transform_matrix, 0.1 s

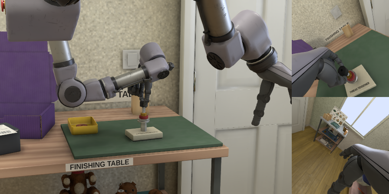R 487 -386 271, 0 0 -100, 100 0 0, 96, tips 15 -12 123, 26 105 124, 5 106 125, -16 106 122, -40 102 103. L 390 388 152, 0 3 -100, 15 -99 -3, 16, tips 15 -25 125, 22 -69 126, 5 -44 74, -11 -40 66, -27 -38 59. Base. Camera -78 -1260 524, 27 94 -20, 96 -28 0
right matrix: 0.000 1.000 0.000 0.487 1.000 0.000 0.000 -0.386 0.000 0.000 -1.000 0.271; gripper: 0.096; thumb: 0.015 -0.012 0.123; index: 0.026 0.105 0.124; middle: 0.005 0.106 0.125; ring: -0.016 0.106 0.122; little: -0.040 0.102 0.103
left matrix: 0.988 0.153 -0.004 0.390 0.154 -0.988 0.027 0.388 0.000 -0.027 -1.000 0.152; gripper: 0.016; thumb: 0.015 -0.025 0.125; index: 0.022 -0.069 0.126; middle: 0.005 -0.044 0.074; ring: -0.011 -0.040 0.066; little: -0.027 -0.038 0.059
base: 0.000 0.000 0.000

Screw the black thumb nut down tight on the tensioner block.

left matrix: 0.999 0.047 -0.001 0.390 0.047 -0.999 0.027 0.389 0.000 -0.027 -1.000 0.152; gripper: 0.011; thumb: 0.015 -0.027 0.125; index: 0.023 -0.066 0.126
